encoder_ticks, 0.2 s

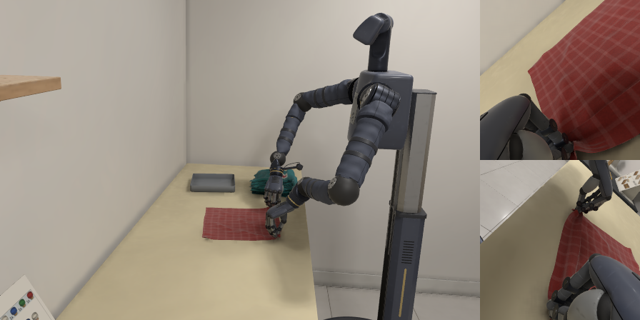R joints 73 44 -130 92 -36 15 86, 399 -168 26, 0 3 -100, 6 100 3, 0, tips 14 42 124, 22 47 124, 4 52 126, -13 47 122, -28 49 109. L joints 25 38 -79 109 -8 -72 87, 394 119 26, 2 0 -100, -100 -5 -2, 0, tips 12 -40 123, 21 -44 123, 3 -50 126, -13 -47 122, -28 -49 110. Torso joints 847. Base. Camera 357 1784 726, 10 -96 -24, -99 -11 3
2874,2547,566,3094,1637,2216,3023,0,14,42,124,22,47,124,4,52,126,-13,47,122,-28,49,109,2327,2478,1144,3289,1961,1233,3033,0,12,-40,123,21,-44,123,3,-50,126,-13,-47,122,-28,-49,110,847,0,0,2048

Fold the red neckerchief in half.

2852,2540,584,3068,1635,2239,3000,0,19,72,110,19,31,117,5,41,121,-13,47,122,-28,50,109,2311,2467,1145,3273,1933,1226,3056,0,18,-67,111,19,-32,117,5,-39,120,-13,-48,122,-28,-49,110,847,0,0,2048
